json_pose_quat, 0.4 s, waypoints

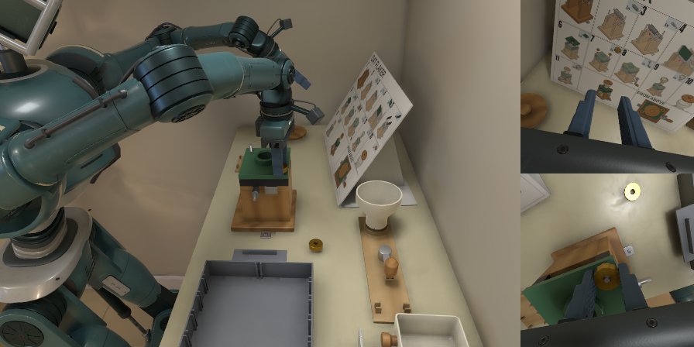R 491 15 160, -1 -1 -100, -34 -94 1, 29. L 595 302 246, 71 6 -70, 9 -100 1, 29. Base. Camera 420 -754 618, 3 85 -52, 99 -8 -8
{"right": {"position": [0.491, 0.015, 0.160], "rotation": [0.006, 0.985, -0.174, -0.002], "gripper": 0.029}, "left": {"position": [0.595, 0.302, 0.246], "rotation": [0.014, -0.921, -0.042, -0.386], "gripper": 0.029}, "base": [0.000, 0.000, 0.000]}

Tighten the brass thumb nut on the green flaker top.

{"right": {"position": [0.493, 0.018, 0.161], "rotation": [0.004, 0.819, -0.574, 0.004], "gripper": 0.000}, "left": {"position": [0.595, 0.303, 0.245], "rotation": [0.014, -0.922, -0.042, -0.386]}}
